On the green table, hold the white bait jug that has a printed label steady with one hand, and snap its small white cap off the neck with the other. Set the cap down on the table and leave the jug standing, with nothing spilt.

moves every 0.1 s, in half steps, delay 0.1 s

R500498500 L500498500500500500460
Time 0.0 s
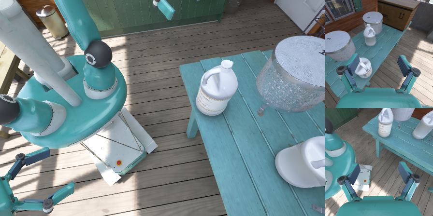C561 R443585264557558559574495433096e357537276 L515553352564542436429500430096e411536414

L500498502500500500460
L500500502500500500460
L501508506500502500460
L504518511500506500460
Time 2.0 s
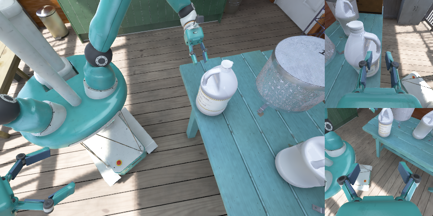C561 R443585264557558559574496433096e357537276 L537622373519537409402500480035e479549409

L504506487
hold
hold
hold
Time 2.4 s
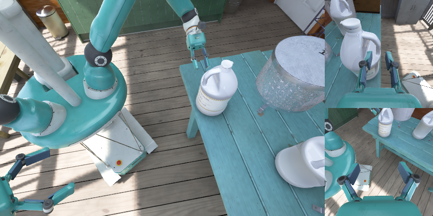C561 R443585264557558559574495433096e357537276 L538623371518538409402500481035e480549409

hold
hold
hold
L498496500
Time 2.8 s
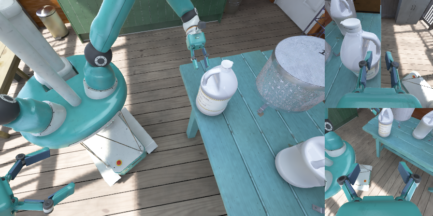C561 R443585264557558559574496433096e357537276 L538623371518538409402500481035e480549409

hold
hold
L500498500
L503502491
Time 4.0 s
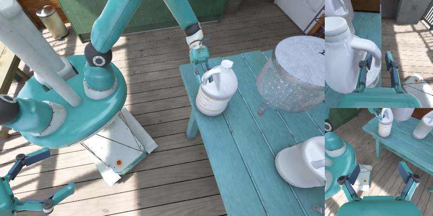C561 R443585264557558559574495433096e357537276 L541630356518538409402500481035e485552405

hold
hold
R498498500500500500468 L500498500500500500465
hold
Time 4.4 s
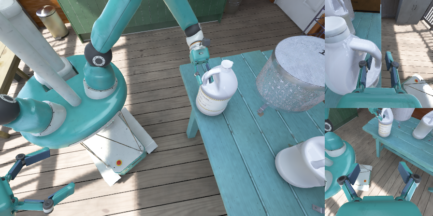C561 R443585264557558559574496433096e357537276 L541630356518538409402500481035e485552405

hold
hold
hold
hold
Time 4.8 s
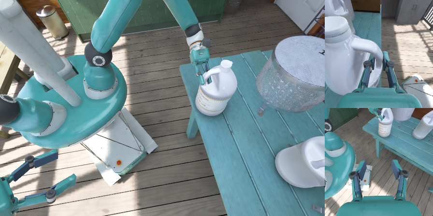C561 R443585264556558559574496433064e357537276 L541630356517538409402499481017e485552405

hold
hold
R500496502 L498492500
L498484500
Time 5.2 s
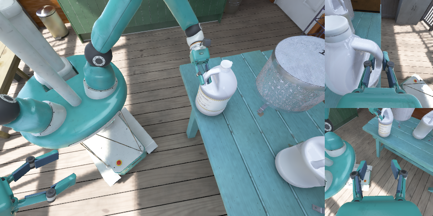C561 R443585264556558559574496433064e357537276 L541630355517538409402498481017e485552405

R504494501498502502500 L488472488499504496500
R511492502499504504500 L470458467499508494500
R519490505497508507500 L453456447499510492500
R528486507495512509500 L440462435501512492500
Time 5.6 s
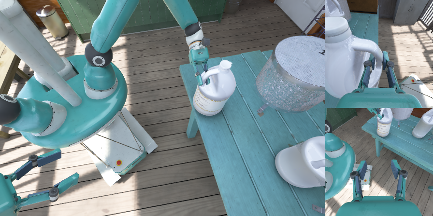C561 R446584264556560556572497431064e358537277 L535625349513538408401498485017e481548402

R538482510496516511500 L435472428501516492500
R544482511494518513500 L435480426499518494500
R548482510494518515500 L435486426499516494500
R551480512494520515500 L435488426501516494500
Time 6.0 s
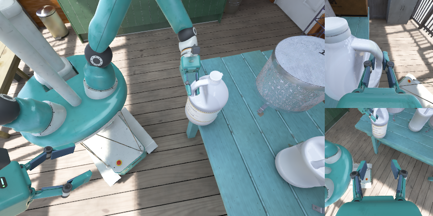C561 R455581266556568547563501423064e363536279 L522622333503537407400498496017e477543397

R551482512494520513500 L433486426501516494500
R551482512494520511500 L433488426499516494500
R551484512494522511500 L435490426499516494500
R553486511494522513500 L437490426499516494500
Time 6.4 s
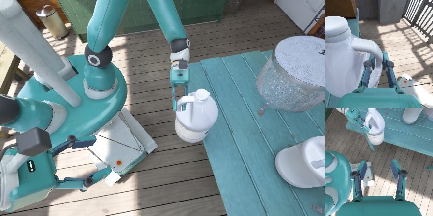C561 R467578268555575535551503414064e371536281 L508622316492538408400499508017e476541392

R553490511494522513500 L435490426499516496500
R553494511494522511500 L435490426499516496500
R551498512493522509500 L437490426499516494500
R551504512491522510500 L437490426499516492500
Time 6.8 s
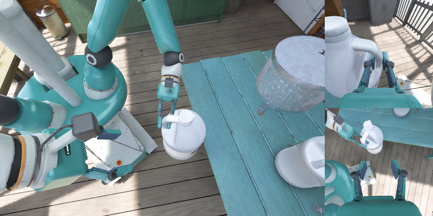C561 R478577270553582523536504407064e381538283 L494621299482538409402499519017e477541385

R547510512493520509500 L437490426499516494500
R538518510493518507500 L437490426499516496500
R525520506495516505500 L446490434497514494500
R515518506496512503500 L461490452497510494500
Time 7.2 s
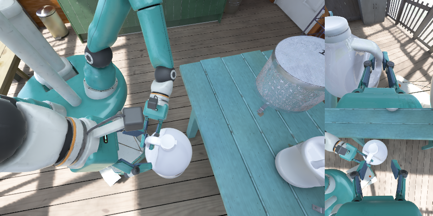C561 R487581272550586512523501403064e390541286 L481621283471538412405498530017e478542375

R507512505498508502500 L477492471
R503504504 L490492488497502494500
R498498502498502500500
hold
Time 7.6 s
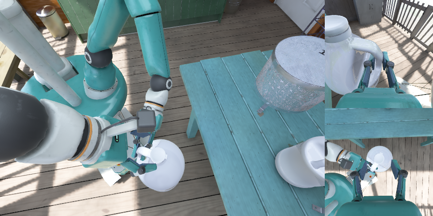C561 R489583272549587510519500402064e391541287 L478622279469538413405498533017e479542371

hold
hold
R498498502 L498490502495500493500
hold
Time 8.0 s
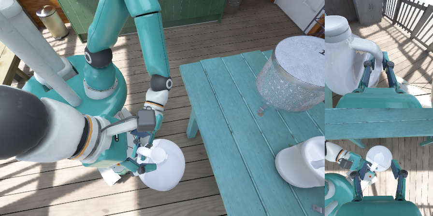C561 R489583272549587509519500402064e391541287 L478621279470538413405499532017e479542371

hold
hold
hold
hold
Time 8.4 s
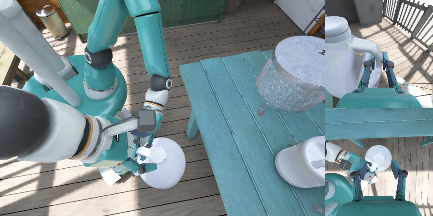C561 R489583272549587509519500402064e391541287 L478621279470537412405500532017e479542371

R494494503
R494492503 L501490504
hold
hold
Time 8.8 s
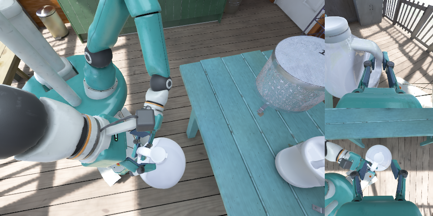C561 R488583272549587509519500402064e391541287 L478621279470537412405499532017e479542371

hold
R501506504
R505520507
R514540508
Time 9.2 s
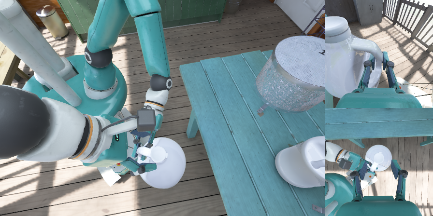C561 R489585273549587509519500402064e391541287 L478621279470537412405500532017e479542371

R519552507
R517550507 L498492502
R513538506
R507522505
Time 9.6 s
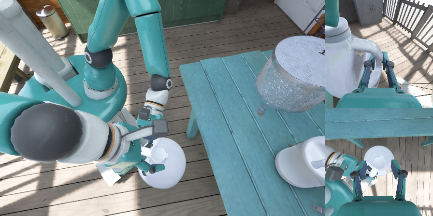C561 R493596274549587509519500402064e395543286 L478621279470537412405500532017e479542371

R503512504
hold
hold
hold
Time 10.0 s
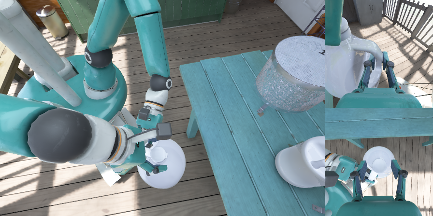C561 R494598274549587509519500402064e395544286 L478621279470537412405500532017e479542371

hold
R496496503500500500460
R496496503500500500460
R498496502500500500460
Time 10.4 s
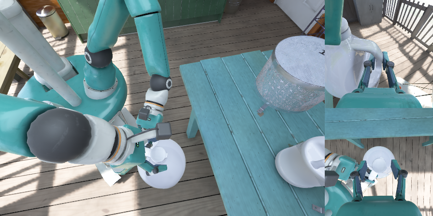C561 R494598274549587509519500402056e395544286 L478621279470537412405500532017e479542371

R498496502500500500460
R498496502500500500460
R496498503500500500490
R496496503500500500490
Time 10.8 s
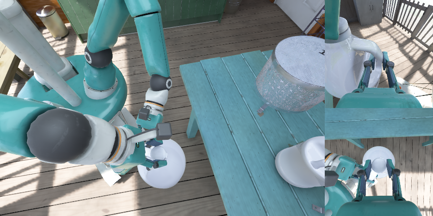C561 R494597274549587509519500402040e395544286 L478621279470537412405499532017e479542371

R496492503500500500490
R498486502
R498478502
R498470502
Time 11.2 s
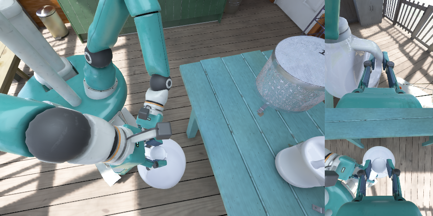C561 R494596274549587509519500402040e395544286 L478621279470537412405500532017e478542372

R496466503
R496464503
R496462503
R498464502
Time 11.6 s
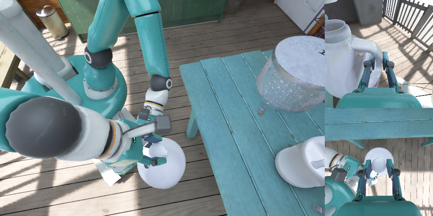C561 R494589274549587509519500402040e396543287 L478621279470537412405500533017e479542371

R498472502
R498482502
R498490502
hold
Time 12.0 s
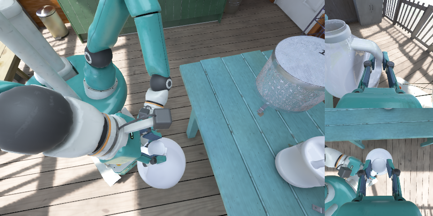C561 R494585274549587509519500402040e396544287 L478621279470537412405500532017e479542371

hold
R498498502504500499500 L503490508
R497500505510504498500 L509492517497498494500
R497508507524508500500 L524492536497494494500
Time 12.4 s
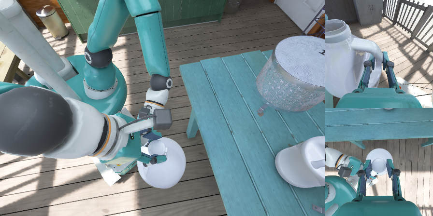C561 R494585274549586512518503402040e396544287 L479621280470537412405500532017e479542372

R498516511538514500500 L540494554497490494500
R500524512551518500500 L552492566497488494500
R498526514557520501500 L555492572497488494500
R498526514561522500500 L555492574497488494500
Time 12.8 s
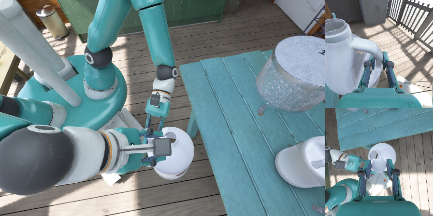C561 R494591276552578534506537407040e396547281 L489621293477536410403499525017e478542381

R498524512561522500500 L555494576497488494500
R498524512561522500500 L557494575497486494500
R498524512563522500500 L557494574497486494500
R498526512563522500500 L557492572497488494500
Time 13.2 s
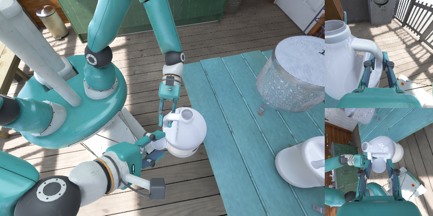C561 R494597279559558556492574433040e394550274 L501622309486535408401499515017e478542389

R498524512561522500500 L557494572497488494500
R500524512561522500500 L557494574497488492500
R500524512561522500500 L557494574497486494500
R500524510561522500500 L557496574499486494500
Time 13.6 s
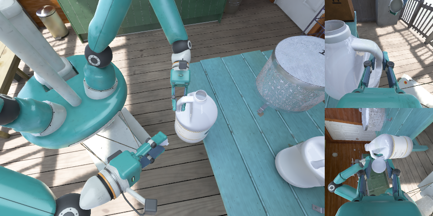C561 R495603281569530566484595474040e394554268 L514622324494534406400500506017e478543395

R499522508561522500500 L557498572499488494500
R500522510561522500500 L559496571499488494500
R500524510561522500500 L559498571499486494500
R499524508561522500500 L557500574499486494500
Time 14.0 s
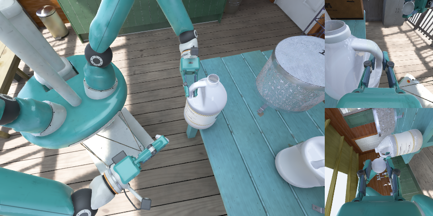C561 R495609283580501561483596521040e397560264 L526623339502534406400499497017e481546399

R499524506561522500500 L557502574499486494500
R499526506561522500500 L556508570499488494500
R499526506561522500500 L551516562501490494500
R499522506555520499500 L534522543501492494500
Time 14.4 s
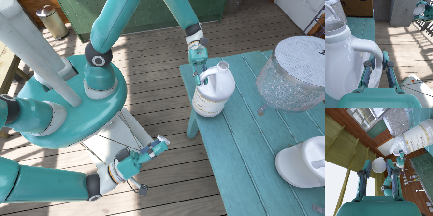C561 R495615284588478542489577563040e404568263 L538627354510534406401499489017e485552404

R499518504545518501500 L516522524
R498510502530512499500 L503512508
R498504502516506499500 L498502502
L498500498501500496500
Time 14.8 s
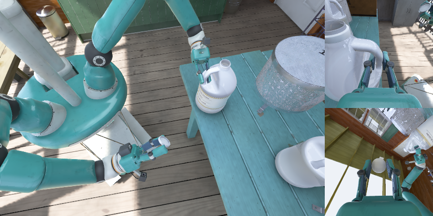C561 R495619285591469527496559581040e409573265 L541630357513533406401501487017e488555406

hold
hold
hold
hold
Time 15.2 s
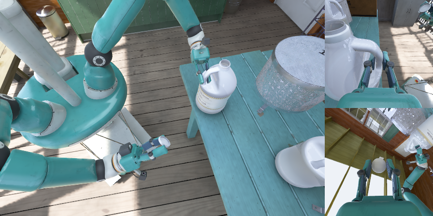C561 R495619285591469527496559581040e409573265 L541630357513533406401501486017e488555406

R498496500
L500502498505500503518
L500500498
hold
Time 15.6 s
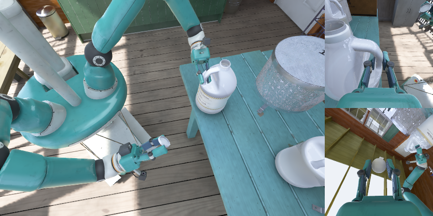C561 R495619285591469527496559581040e409573265 L541631357513534407401499486024e488555406

L500492500
L499492504
L499492508
L497492517
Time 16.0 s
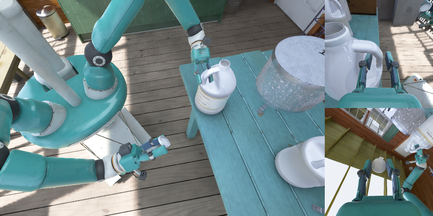C561 R495618285591469527496559581040e409573265 L540630357513535407401500486035e487554406

L495486529
L493482544
L491476556
L491474564
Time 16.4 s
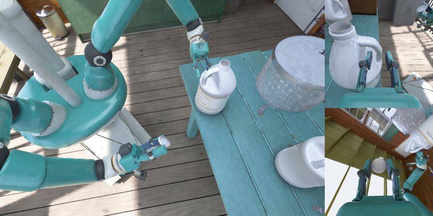C561 R495618285591469527496559581040e409573265 L539627366513535407401500486035e485553408

L491474566
L492480550
L496488523
hold
